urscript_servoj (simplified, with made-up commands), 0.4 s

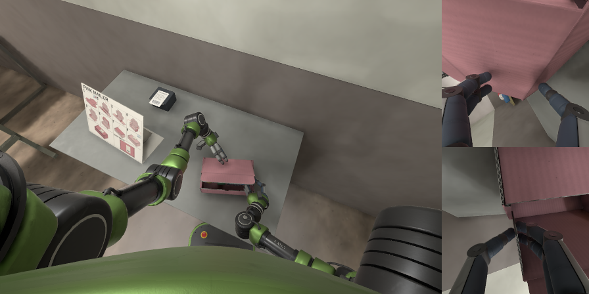R joints -58 -27 95 -69 -85 8, 379 -118 116, 90 13 -42, -12 99 6, 0, tips 0 -7 145, 12 7 146, -12 9 147. L joints -6 22 54 30 -79 -151, 482 26 111, -61 -64 -47, 61 0 -80, 78, tips 0 48 146, 12 -47 146, -12 -47 146. Torso joints 784. Base. Camera 96 6 971, 46 4 -89, 9 -100 0
right: servoj([-1.0175, -0.4680, 1.6637, -1.2072, -1.4917, 0.1317])
right: rq_move(255)
right: set_thumb([0.000, -0.007, 0.145])
right: set_index([0.012, 0.007, 0.146])
right: set_middle([-0.012, 0.009, 0.147])
left: servoj([-0.1050, 0.3815, 0.9424, 0.5277, -1.3832, -2.6400])
left: rq_move(97)
left: set_thumb([0.000, 0.048, 0.146])
left: set_index([0.012, -0.047, 0.146])
left: set_middle([-0.012, -0.047, 0.146])
set_torso([0.784])
set_base([0.000, 0.000, 0.0000])

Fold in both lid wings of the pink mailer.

right: servoj([-1.1455, -0.5294, 1.7353, -1.1703, -1.5836, 0.1573])
right: rq_move(250)
right: set_thumb([0.000, -0.010, 0.145])
right: set_index([0.012, 0.011, 0.146])
right: set_middle([-0.012, 0.012, 0.147])
left: servoj([-0.1055, 0.3800, 0.9453, 0.5275, -1.3839, -2.6391])
left: set_thumb([0.000, 0.048, 0.145])
set_base([0.000, 0.000, -0.0001])
